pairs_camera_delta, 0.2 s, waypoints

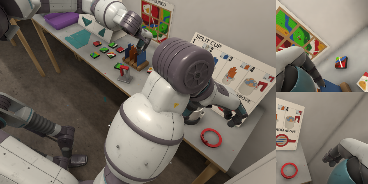R 191 76 494, 0 65 76, 100 -4 3, 119, tips 21 -14 152, 30 130 154, 6 130 155. L 22 -247 1022, -16 53 83, -63 59 -50, 7, tips 22 -39 153, 23 -78 154, 9 -55 88. Base. Camera 746, 0 -65 -76

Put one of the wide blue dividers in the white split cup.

R: position x=+0 y=+0 z=+0 | L: position x=+10 y=-11 z=-43 grip=-7 thumb thumb_x=+1 thumb_y=-8 thumb_z=-2 index index_x=+1 index_y=+9 index_z=-2 middle middle_x=+0 middle_y=+0 middle_z=-5 | base forward=+0 left=+0 turn_left=+0.0
